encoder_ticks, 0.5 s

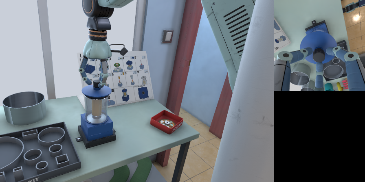R joints -19 24 87 -2 64 -110, 499 175 246, 0 0 -100, -65 76 0, 37, tips 0 -27 146, 23 14 147, -23 13 147. Torso joints 309. Camera -107 358 503, 79 -46 -41, -46 -88 10
1827,2321,3042,2029,2775,791,37,0,-27,146,23,14,147,-23,13,147,309

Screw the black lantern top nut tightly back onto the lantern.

1826,2322,3039,2026,2778,155,12,0,-18,147,16,9,147,-16,10,147,309
